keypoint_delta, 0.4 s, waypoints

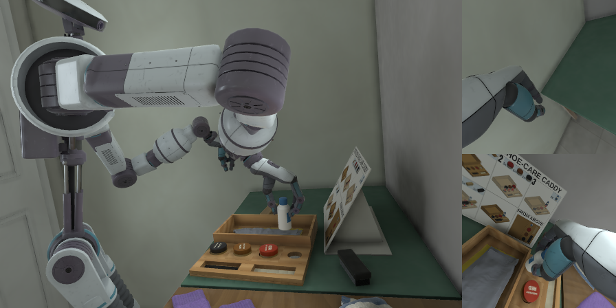R 121 329 928, 0 100 1, 93 0 -36, 31, tips 22 32 153, 29 82 154, 6 84 155. L -53 295 1546, 0 100 0, -76 -1 -65, 0, tips 22 -44 153, 25 -72 155, 8 -54 93. Base. Camera 475, -2 15 99, 99 13 0

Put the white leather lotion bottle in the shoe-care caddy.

R516540446515501495485500500t501514497i500490498m500494498 L499498501503501498503500498t500500501i500500500m500500500 B500500501
